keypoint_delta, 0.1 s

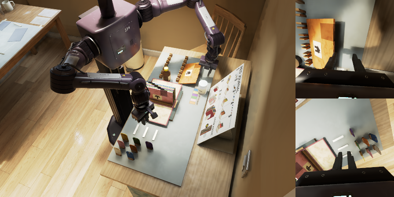R -117 987 620, -1 100 0, -69 -1 -72, 14. L 259 1119 1053, -16 98 6, 92 17 -36, 45. Base. Camera 1185, -8 79 61, 99 10 0

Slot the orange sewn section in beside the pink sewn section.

R500500500 L499487501480503509475487511 B500500500
